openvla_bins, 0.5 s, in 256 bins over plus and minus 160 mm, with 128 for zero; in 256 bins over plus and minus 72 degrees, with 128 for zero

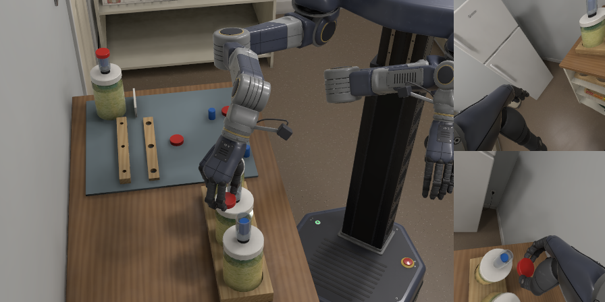R -1 101 1418, 1 74 68, -57 56 -61, 33, tips 15 21 124, 24 69 125, 6 70 125, -10 42 56, -22 42 51. L 470 57 1529, 1 74 68, 22 -66 72, 96, tips 15 12 123, 21 -106 124, 4 -106 125, -13 -107 122, -28 -104 102. Base. Camera 2158, 0 -74 -67

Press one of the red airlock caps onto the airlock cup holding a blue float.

156 146 113 128 127 127 49 128 128 128 128 128 128 128 128 128 128 128 128 128 128 128 128 128 128 128 128 128 255 128 128 128 128 128 128 128 128 128 128 128 128 128 128 128 128 128 128
